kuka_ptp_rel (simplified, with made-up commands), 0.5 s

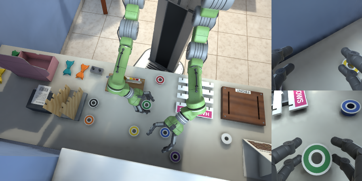R joints -23 22 35 34 77 -105 45, 517 173 55, -21 66 -72, 97 21 -10, 52, tips 19 -34 146, 18 34 146, -18 35 147, -18 -35 147. L joints 25 -13 57 59 60 -67 60, 664 314 131, 83 -23 -50, -26 -97 0, 87, tips 18 52 147, 18 -52 147, -18 -51 147, -18 51 147. Torso joints 682. Base. Camera 794 267 1013, -30 -20 -93, -56 83 1

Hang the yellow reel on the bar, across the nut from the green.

R: PTP_REL {A1 11.92, A2 -8.61, A3 8.80, A4 3.72, A5 5.58, A6 2.22, A7 27.70}
R: GRIP(52.0)
R: SET_middle({middle_x 0.0, middle_y -0.9, middle_z -0.9})
R: SET_ring({ring_x 0.0, ring_y 1.0, ring_z -0.3})
L: PTP_REL {A1 -11.22, A2 3.05, A3 1.44, A4 -5.87, A5 -14.60, A6 -2.35, A7 14.16}
SET_torso({t1 1.8})
